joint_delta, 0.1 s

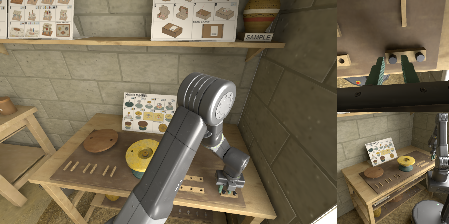R joints 80 46 95 0 39 -40, 74 -466 50, 0 0 -100, -64 -77 0, 30. Torso joints 468. Base. Camera -94 -49 730, 72 -44 -54, -52 -85 0

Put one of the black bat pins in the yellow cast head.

R499508501500490501500 B500500500
